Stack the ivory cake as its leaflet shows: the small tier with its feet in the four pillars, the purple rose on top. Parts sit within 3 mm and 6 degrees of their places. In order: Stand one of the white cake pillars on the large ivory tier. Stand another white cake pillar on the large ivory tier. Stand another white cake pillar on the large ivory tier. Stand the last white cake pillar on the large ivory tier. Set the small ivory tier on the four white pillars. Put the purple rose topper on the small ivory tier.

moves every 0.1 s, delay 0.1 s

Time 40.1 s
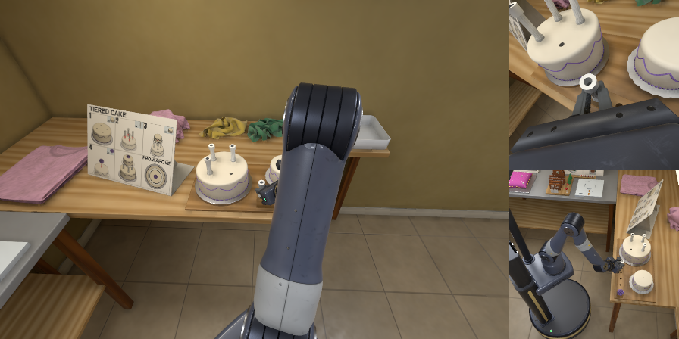C541 R503650396452561563580500561015e520539322

R500467500
R498461500
R494460503
R482465510
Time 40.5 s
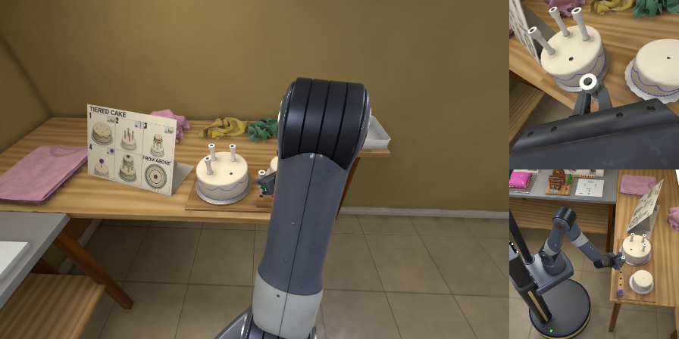C541 R503637396452561563580500560015e517533311

R470472517
R462479521
R460485523
R461489522
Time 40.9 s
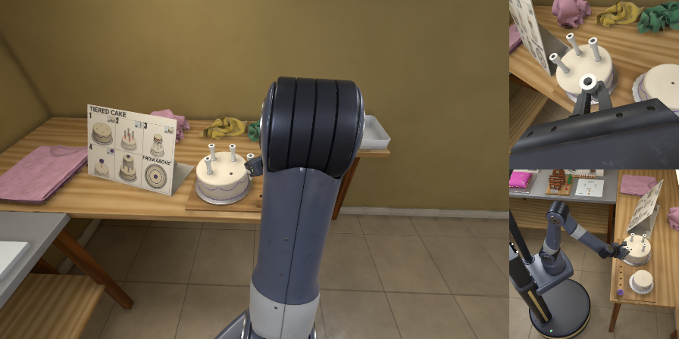C541 R492625403452561563580500560015e511530305

R465494519
R475503514
R485509508
R494508504
